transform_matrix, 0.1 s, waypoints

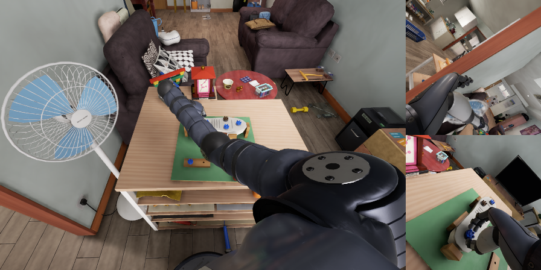R 615 -378 896, 0 0 -100, -39 -92 0, 23, tips 14 28 125, 24 65 125, 6 66 125, -10 43 56, -22 42 51. L 459 419 1292, 52 -84 13, -85 -52 3, 96, tips 15 12 123, 21 -106 124, 4 -106 125, -13 -107 122, -28 -104 102. Base. Head -37 49. Camera 113 -47 1467, 53 -40 -75, -60 -80 0
right matrix: 0.920 -0.391 -0.005 0.615 -0.391 -0.920 0.001 -0.378 -0.005 0.001 -1.000 0.896; gripper: 0.023; thumb: 0.014 0.028 0.125; index: 0.024 0.065 0.125; middle: 0.006 0.066 0.125; ring: -0.010 0.043 0.056; little: -0.022 0.042 0.051
left matrix: -0.044 -0.851 0.523 0.459 0.125 -0.524 -0.842 0.419 0.991 0.028 0.130 1.292; gripper: 0.096; thumb: 0.015 0.012 0.123; index: 0.021 -0.106 0.124; middle: 0.004 -0.106 0.125; ring: -0.013 -0.107 0.122; little: -0.028 -0.104 0.102
base: 0.000 0.000 0.000
head: -0.648 0.850

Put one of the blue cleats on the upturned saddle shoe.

right matrix: 0.945 -0.326 0.002 0.615 -0.326 -0.945 -0.004 -0.378 0.003 0.003 -1.000 0.899; gripper: 0.028; thumb: 0.014 0.025 0.125; index: 0.024 0.067 0.125; middle: 0.006 0.068 0.125; little: -0.021 0.042 0.051
left matrix: -0.045 -0.851 0.523 0.459 0.125 -0.524 -0.842 0.419 0.991 0.027 0.129 1.292
base: 0.001 0.000 -0.001
head: -0.632 0.849
